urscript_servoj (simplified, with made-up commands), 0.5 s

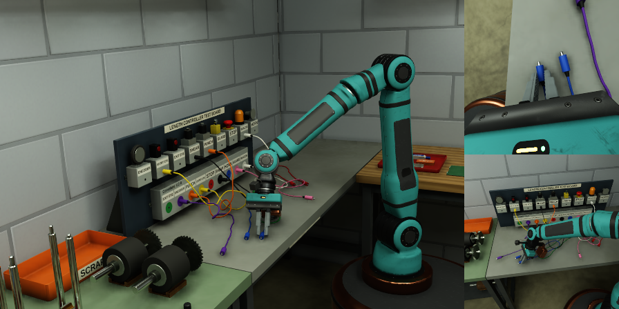R joints -60 -1 124 36 46 99, 267 555 16, -24 44 -87, 88 48 0, 13. Camera -695 1761 668, 64 -72 -25, -75 -65 -5
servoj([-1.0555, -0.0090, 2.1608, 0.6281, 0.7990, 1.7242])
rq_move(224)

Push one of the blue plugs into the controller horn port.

servoj([-1.0702, -0.0833, 2.0450, 0.5285, 0.9023, 2.0306])
rq_move(255)
